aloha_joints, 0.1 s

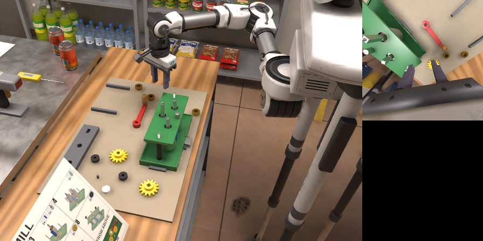R joints 79 101 -80 116 -76 94 -24, 644 -143 180, -1 0 -100, 88 -47 -1, 44. Torso joints 678. Base. Camera 372 836 938, 14 -72 -68, -98 -22 3
[1.374, 1.761, -1.405, 2.020, -1.322, 1.638, -0.412, 0.40, 0.678, 0.000, 0.000, 0.000]

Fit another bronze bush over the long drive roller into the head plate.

[1.356, 1.730, -1.489, 1.879, -1.395, 1.597, -0.362, 0.40, 0.678, 0.000, 0.000, 0.000]
